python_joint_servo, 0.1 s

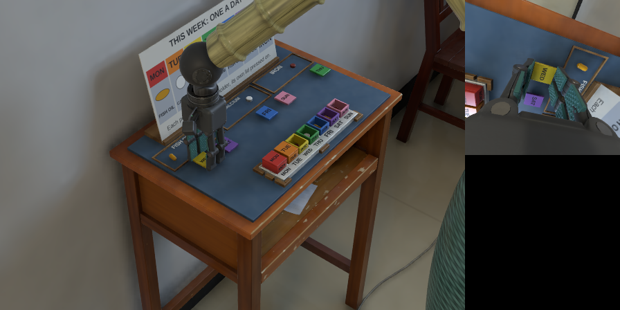R joints 140 -5 34 95 -23 -51 -48, 712 113 837, 0 0 -100, 100 6 0, 39. Torso joints 424. Camera -178 977 1929, 51 -55 -66, -74 -68 -1
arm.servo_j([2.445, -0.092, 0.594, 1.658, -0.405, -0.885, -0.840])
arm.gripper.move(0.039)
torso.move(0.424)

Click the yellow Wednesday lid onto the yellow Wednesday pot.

arm.servo_j([2.472, -0.075, 0.602, 1.664, -0.399, -0.911, -0.847])
arm.gripper.move(0.029)
